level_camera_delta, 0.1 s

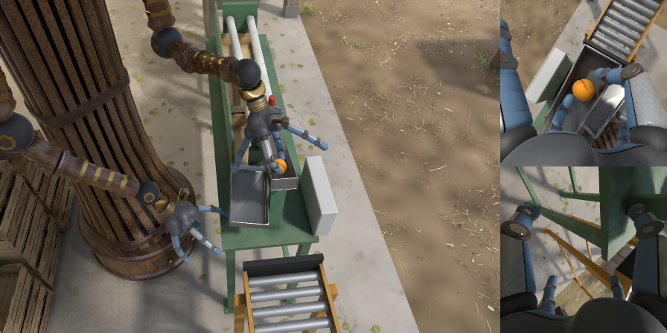R -122 1237 653, 64 75 -14, 42 -50 -76, 195, tips 0 -110 179, 110 0 179, 0 109 179, -109 0 179. L 116 882 718, 38 82 -44, -21 -39 -90, 63, tips 0 41 178, 143 0 160, 0 -41 179, -144 0 159. Camera 1221, 2 78 62, 100 -3 0

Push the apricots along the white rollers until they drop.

R479493495500500500500t500500500i500500500m500500500r500500500 L501485506500500500499t500500500i503500497m500500500r498500498
